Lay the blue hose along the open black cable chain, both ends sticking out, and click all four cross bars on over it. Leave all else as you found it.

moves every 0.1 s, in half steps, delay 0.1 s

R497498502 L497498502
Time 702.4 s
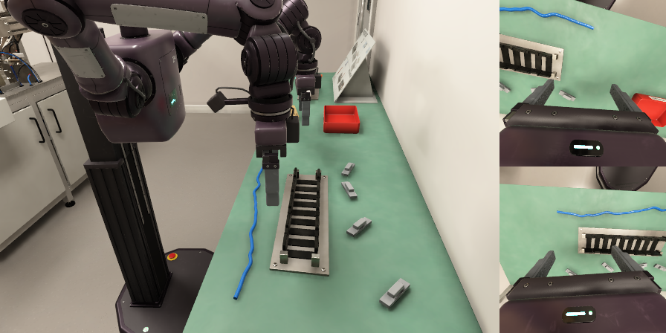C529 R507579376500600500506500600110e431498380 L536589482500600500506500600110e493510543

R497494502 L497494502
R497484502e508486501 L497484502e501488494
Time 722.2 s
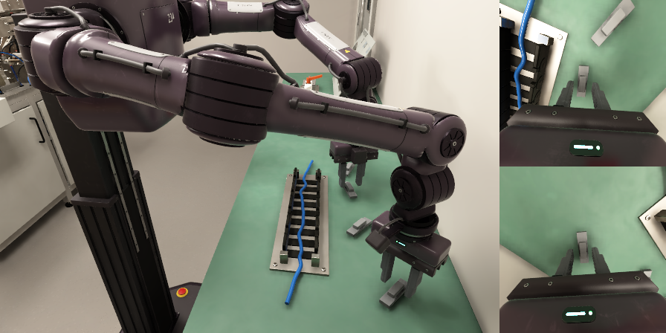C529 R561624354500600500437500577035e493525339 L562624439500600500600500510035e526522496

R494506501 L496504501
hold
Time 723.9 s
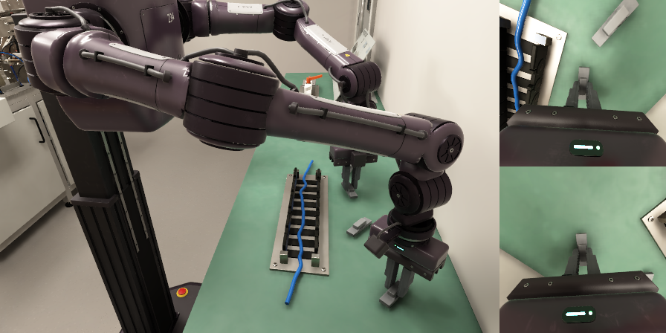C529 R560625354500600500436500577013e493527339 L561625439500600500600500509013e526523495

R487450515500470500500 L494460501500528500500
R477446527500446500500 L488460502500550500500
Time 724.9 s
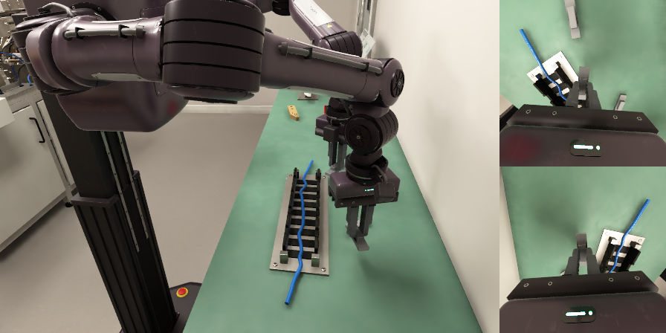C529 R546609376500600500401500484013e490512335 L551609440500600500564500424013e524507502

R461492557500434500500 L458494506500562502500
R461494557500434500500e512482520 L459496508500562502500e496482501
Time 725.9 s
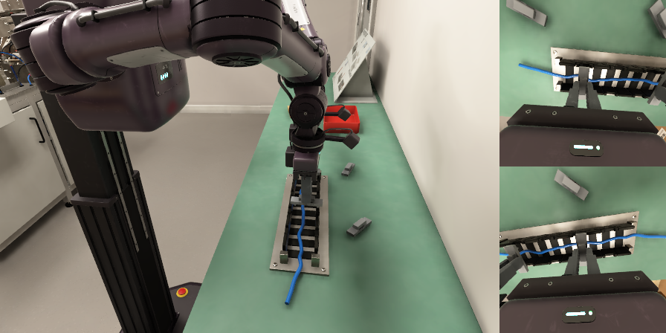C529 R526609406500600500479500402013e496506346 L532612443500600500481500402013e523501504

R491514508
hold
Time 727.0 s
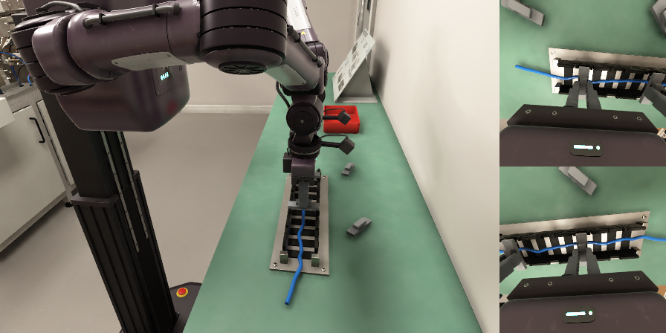C529 R526614408500600500481500402013e498508349 L533614443500600500480500402013e523503504

L496500501
hold
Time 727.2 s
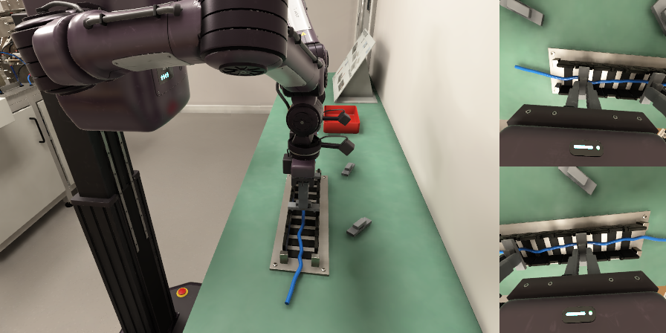C529 R526614408500600500481500402013e498509349 L533614443500600500480500402013e523503504

hold
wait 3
R500500498
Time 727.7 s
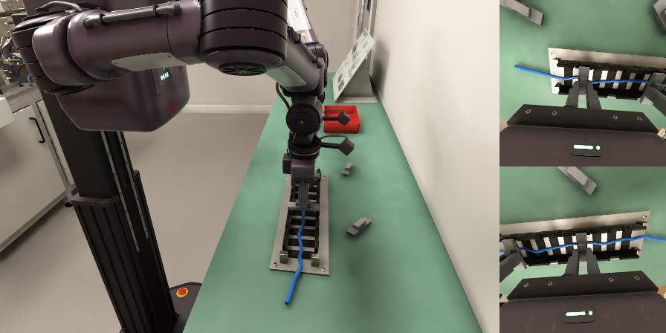C529 R525614408500600500481500402013e498509349 L533614443500600500480500402013e523503504

hold
hold
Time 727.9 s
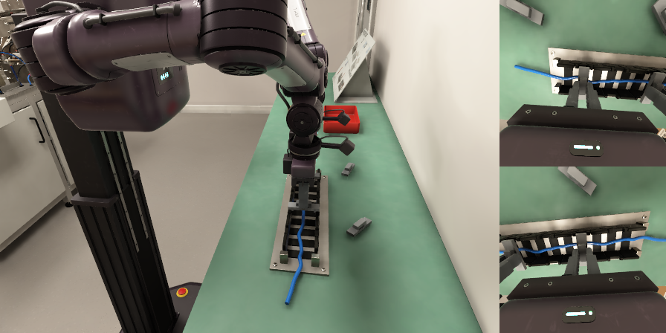C529 R526614407500600500481500402013e498509349 L532614443500600500480500402013e523503504

hold
R498504500 L498502500
R498508500 L498508500500498500500
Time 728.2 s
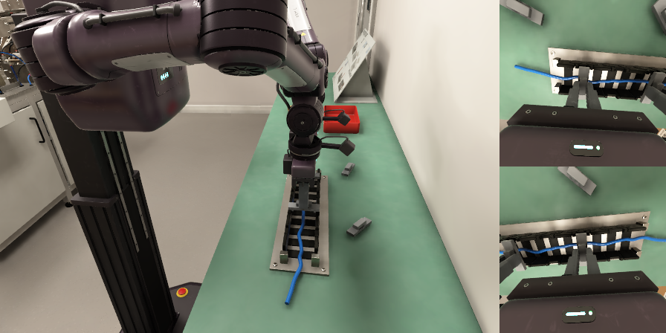C529 R526614407500600500481500402013e498509349 L532614443500600500480500402013e523503504

R498516498 L498518500
R498522498 L498524500
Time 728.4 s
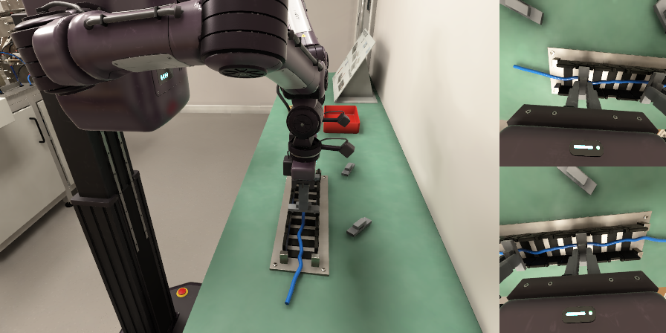C529 R526616407500600500481500402013e498509349 L532616443499600500481500402013e523504504

R498526498 L498524498
R500528498 L498528500
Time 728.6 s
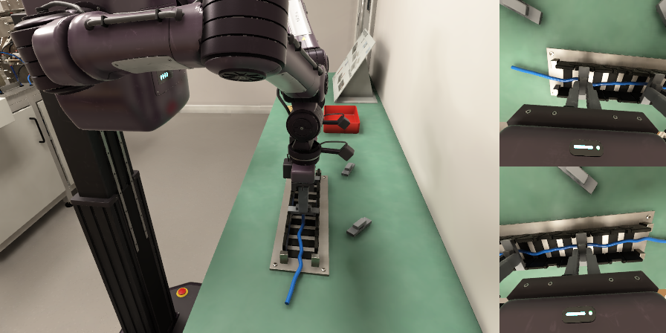C529 R526617407500600500481500402013e498511349 L533617443500600500481500402013e524505503

R500530498 L498532500
R500526498 L498528500
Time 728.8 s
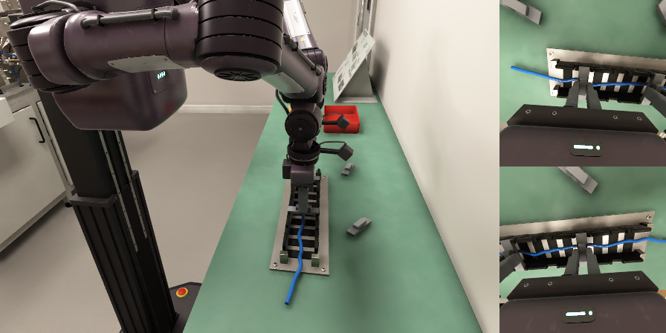C529 R526618407501600500480500402014e498511350 L533617443501600500481500402013e524505503

R500508498 L498508500
R500492498 L498494500
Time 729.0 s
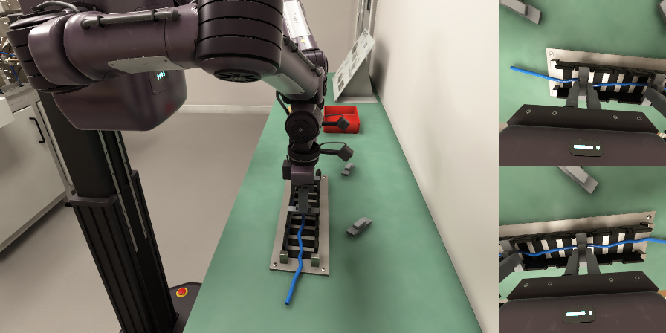C529 R526618407501600500481500402013e498511350 L533618443500600500481500402013e524506502

R500490498 L498490500
R500488498
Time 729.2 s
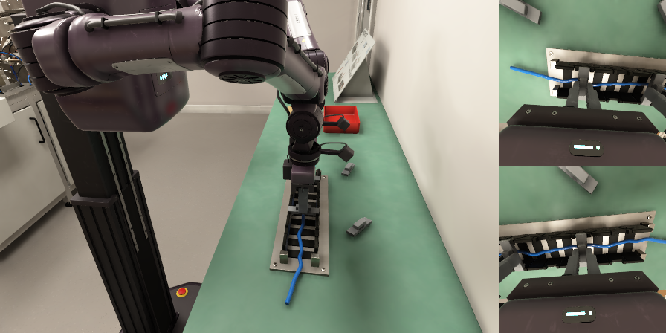C529 R526618407500600500481500402013e498511349 L533618443499600500481500402013e524506503

hold
hold
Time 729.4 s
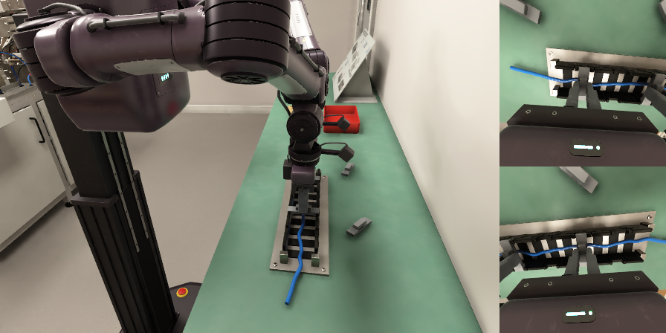C529 R526618407500600500481500402013e498511349 L533618443499600500481500402013e523506503

R500488498500500500522 L498490500500500498522
hold
hold
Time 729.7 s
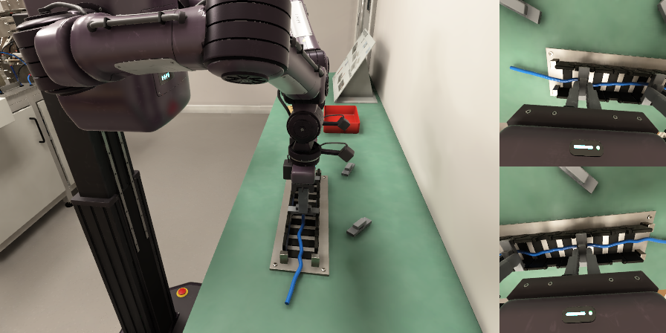C529 R526618407500600500481500402013e498511349 L533618443500600500481500402013e523506504

hold
hold
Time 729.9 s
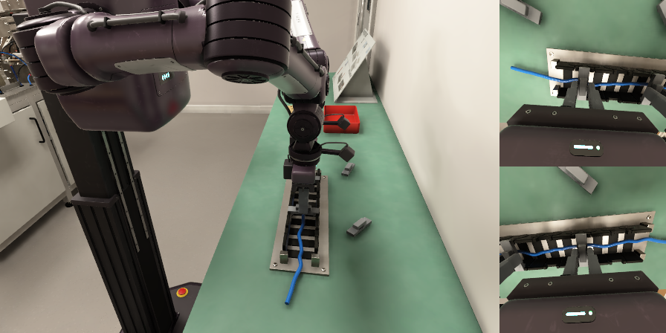C529 R526617407500600500481500402024e498511349 L533617443500600500481500402027e523505504

hold
hold
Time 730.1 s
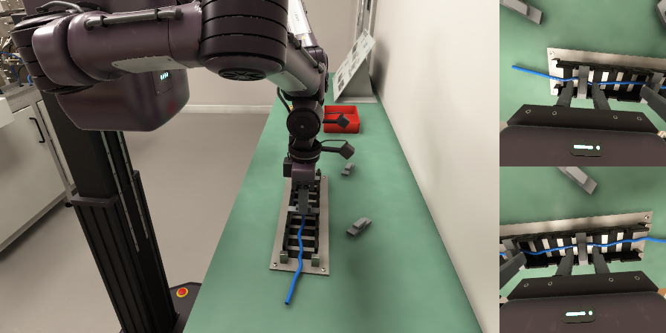C529 R526616407500600500481500402035e498510349 L532616443500600500481500402035e523505504

L498500498
hold
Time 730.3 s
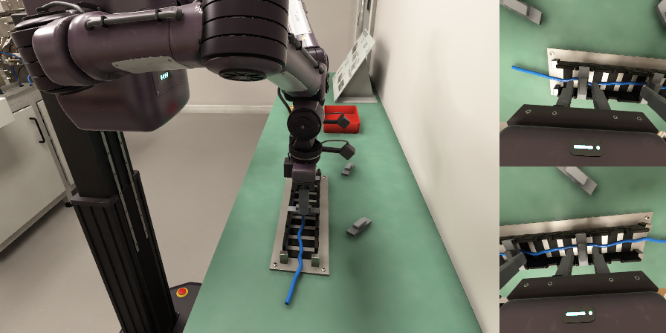C529 R526616407500600500481500402035e498510349 L533616443500600500481500402035e523505504

hold
hold
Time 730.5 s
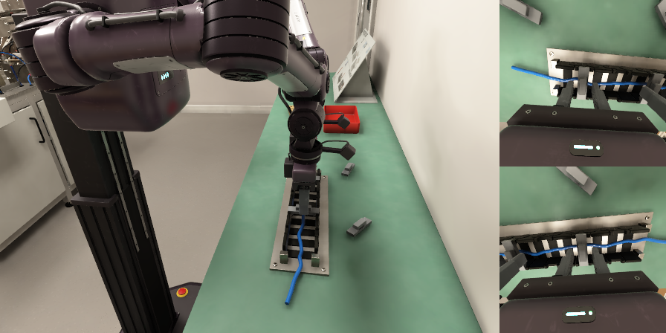C529 R526616407500600500481500402035e498510349 L533616443500600500481500402035e523505504

R502482500 L505478505500484500500
R510464498500496500500e499476504 L517462513500466500500
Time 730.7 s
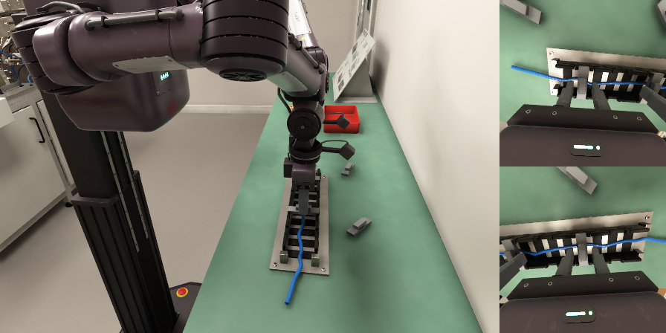C529 R526616407500600500481500402035e498510349 L532616443500600500481500402035e523505504

R531464492500482500500e500470510 L538464527500452500500
R551478488500466500500 L557478541500442500500
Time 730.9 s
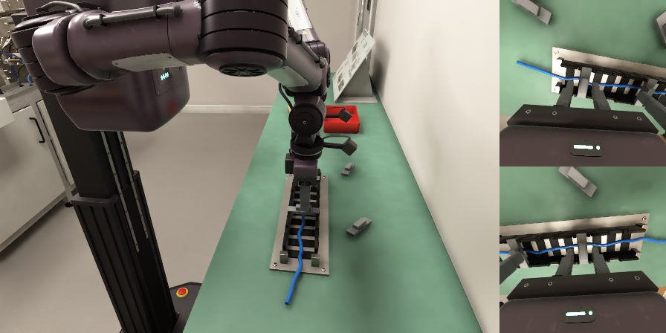C529 R527613407500600500482500402035e498508349 L535612444500600500494500400035e523503506

R563492487500454500500 L569494547500438500500e494504522
R565502489500448500500 L571504549500438502500e497508515
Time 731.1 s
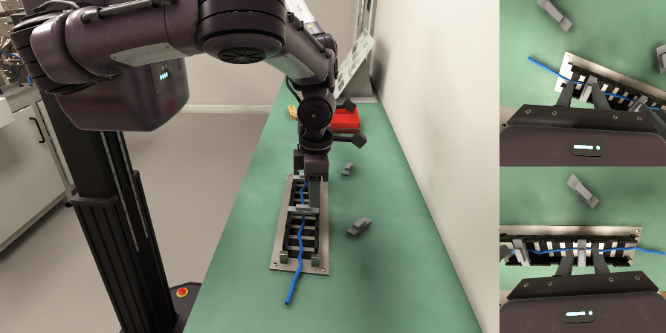C529 R532610406500600500494500400035e498505350 L541610448500600500516500401035e521503510

R564510485500444498500 L571508549500438500500
R562514485500442498500 L567512550502438500500
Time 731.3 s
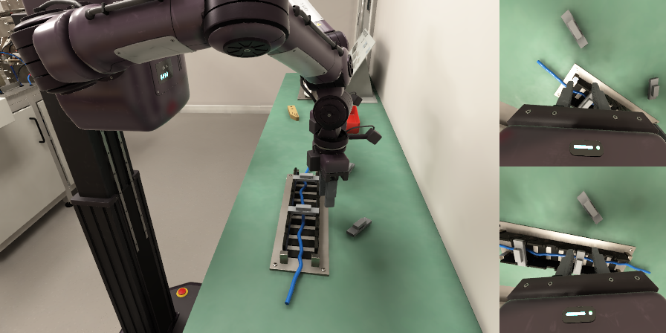C529 R540610405499600500514500401035e499504354 L549610454499600499539500408035e521504512

R560516486500444500500 L564516546502438500500
R554520487500446500500e514526538 L559522541500442498500
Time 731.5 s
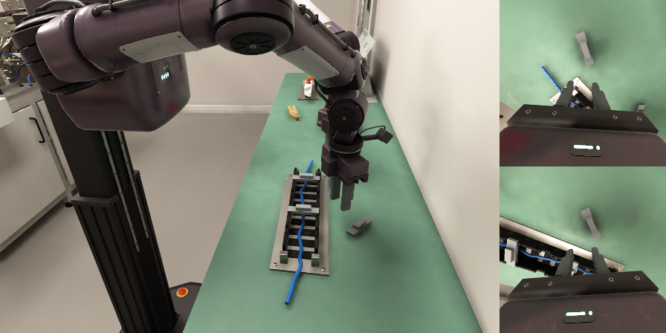C529 R547612403500600500535500406035e500504358 L557612459499600500559500420035e521506514

R539524490502456498500e511534524 L545524530500454498500
R521524494502468498500e507532515 L526524517500468498500
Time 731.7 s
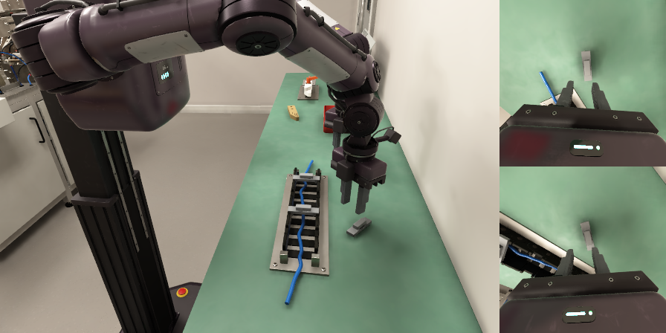C529 R554614402499600500554500416035e502507362 L564614464499600500576500435035e521509514

R505514495500484498500 L509514504502484498500
R497502496
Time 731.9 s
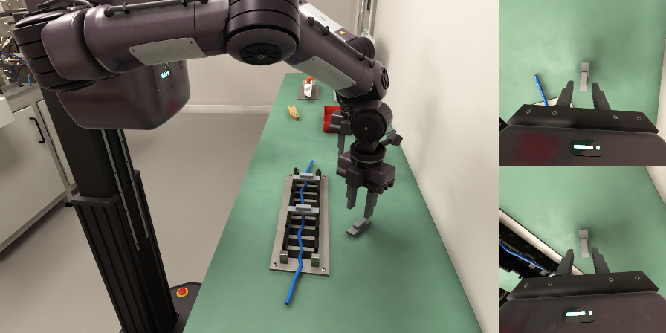C529 R557617401500600500564501423035e502510364 L567617466500600499584500446035e521511514

L496496499500500500500
R496498499500500500500
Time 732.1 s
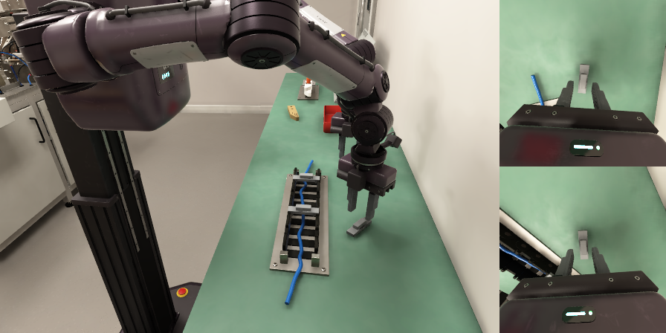C529 R557618401500600500566500425035e502510364 L568618467500600500585500448035e522512514

hold
hold
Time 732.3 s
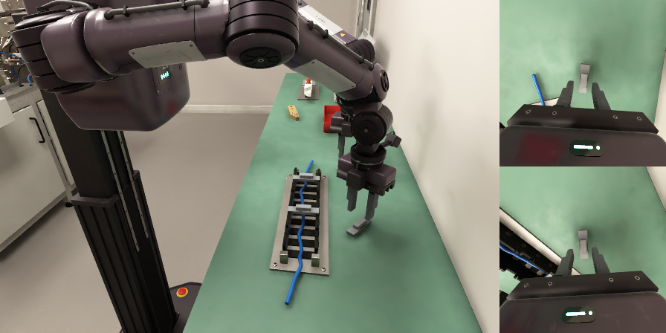C529 R557618401500600500566500425035e502510364 L567618467500600500585500448035e521512514

hold
L497496496
